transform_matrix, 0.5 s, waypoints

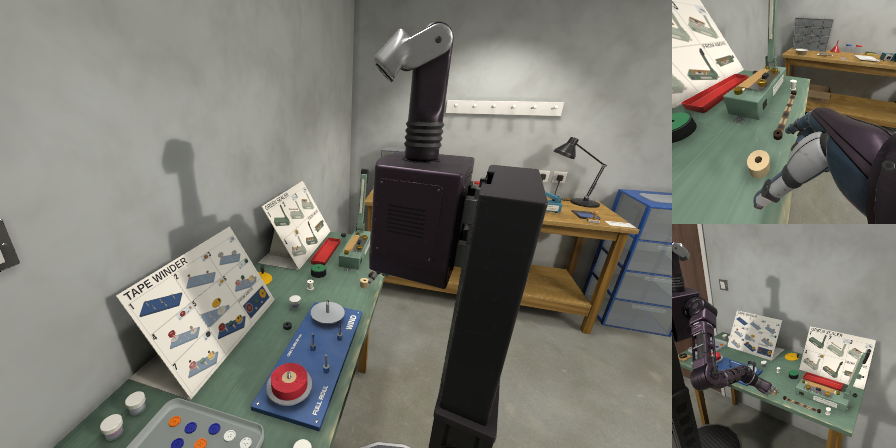R 263 -392 60, 60 6 -80, 10 -100 0, 59, tips 13 -11 103, 13 86 105, 5 37 67, -9 34 60, -18 32 53. Base. Camera -87 598 686, 43 -82 -38, -89 -46 1
matrix: 0.796 0.096 0.598 0.263 0.076 -0.995 0.058 -0.392 0.600 0.000 -0.800 0.060; gripper: 0.059; thumb: 0.013 -0.011 0.103; index: 0.013 0.086 0.105; middle: 0.005 0.037 0.067; ring: -0.009 0.034 0.060; little: -0.018 0.032 0.053
base: 0.000 0.000 0.000

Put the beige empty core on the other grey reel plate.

matrix: 0.797 0.099 0.595 0.273 0.081 -0.995 0.057 -0.390 0.598 0.002 -0.801 0.046; gripper: 0.036; thumb: 0.013 0.007 0.105; index: 0.013 0.074 0.105; middle: 0.005 0.037 0.062; ring: -0.009 0.033 0.056; little: -0.017 0.033 0.051
base: 0.000 0.001 0.000
